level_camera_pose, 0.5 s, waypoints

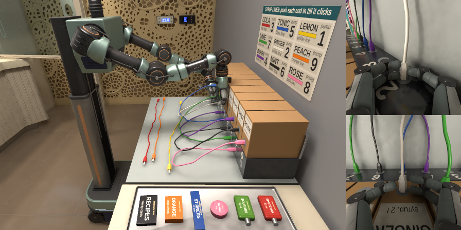R 240 451 961, 7 100 0, -2 0 100, 24, tips 0 -22 130, 12 19 131, -12 19 131. L 253 560 1213, 12 68 -72, 3 72 69, 9, tips 0 15 128, 12 -11 130, -12 -12 130. Base. Camera 592, -1 47 88, 100 3 0
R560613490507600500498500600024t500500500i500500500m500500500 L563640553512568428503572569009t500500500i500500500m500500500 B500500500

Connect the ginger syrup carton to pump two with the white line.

R561614490506600500498500600025i500501500m500501500 L563640553513569429502572570000t500483489i500516491m500517491
